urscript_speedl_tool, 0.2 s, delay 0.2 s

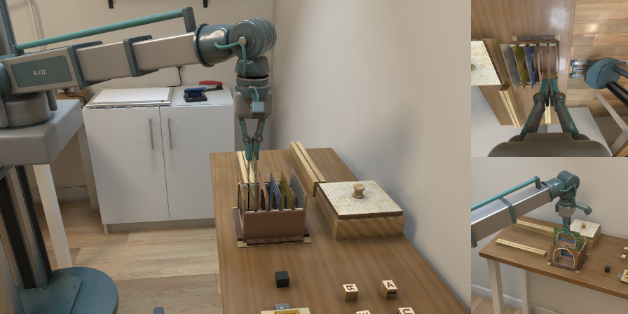R 32 319 724, 0 100 0, -99 0 -10, 1. Base. Camera 501, 0 41 91, 100 1 0

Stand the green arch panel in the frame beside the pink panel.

speedl(in_tool([-0.001, -0.002, 0.040, 0.00, 0.00, 0.00]), a=5)
rq_move(255)
set_base([0.000, 0.000, 0.00])
